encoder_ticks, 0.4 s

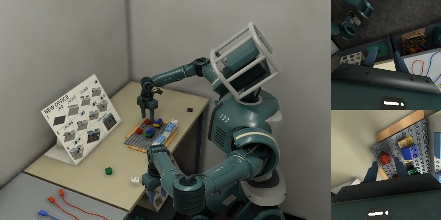R joints 78 76 -93 88 -93 76 -39, 428 -484 49, 0 -1 -100, -79 62 -1, 46. L joints 102 46 -111 123 -90 75 22, 366 161 107, 0 0 -100, 81 58 0, 46. Torso joints 378. Base. Camera 350 1147 1103, -1 -85 -52, -100 1 1
2939,2917,989,3055,990,2909,1600,46,3205,2569,786,3453,1021,2903,2296,46,378,0,0,2048

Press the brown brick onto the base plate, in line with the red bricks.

2976,2913,1027,3169,987,2992,1672,46,3205,2569,786,3453,1021,2902,2296,46,378,0,0,2048
